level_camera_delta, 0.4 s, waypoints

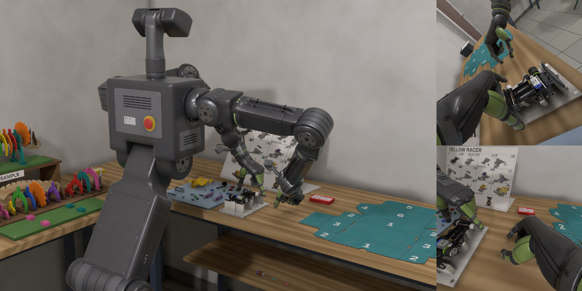R 221 618 1706, -35 81 48, 68 -14 72, 17, tips 15 24 124, 15 69 126, 6 43 74, -10 40 66, -21 39 59. L 124 614 1825, 2 100 0, -78 1 63, 72, tips 15 13 123, 15 -106 124, 6 -44 74, -10 -40 66, -21 -39 60. Base. Camera 664, 0 23 97, 100 0 0

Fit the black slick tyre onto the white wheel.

R491495517499500499499t500500500i500500500m500501499r500500500l500500500 L500490501500500500491t500493502i500505502m500500500r500500500l501500499 B500500500
